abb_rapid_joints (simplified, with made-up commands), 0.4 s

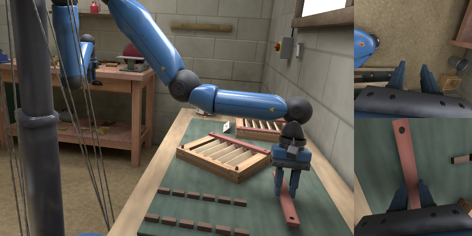R joints 64 36 56 -8 -90 -102, 307 -741 985, -11 -9 -99, -62 78 0, 28. L joints 51 1 128 0 -113 -102, 314 502 1091, 16 20 -97, 76 60 25, 37. Torso joints 838. Base. Camera -377 -1051 1388, 63 72 -30, 76 -65 6
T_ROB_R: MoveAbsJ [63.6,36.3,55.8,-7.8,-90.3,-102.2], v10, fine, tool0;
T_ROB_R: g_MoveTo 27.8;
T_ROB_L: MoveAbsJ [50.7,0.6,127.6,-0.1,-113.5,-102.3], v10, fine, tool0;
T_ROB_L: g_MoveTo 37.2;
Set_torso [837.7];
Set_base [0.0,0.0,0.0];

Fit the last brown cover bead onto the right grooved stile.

T_ROB_R: MoveAbsJ [61.4,25.0,82.0,-7.6,-103.8,-115.1], v300, fine, tool0;
T_ROB_R: g_MoveTo 0.2;
Set_base [-0.1,0.0,0.0];
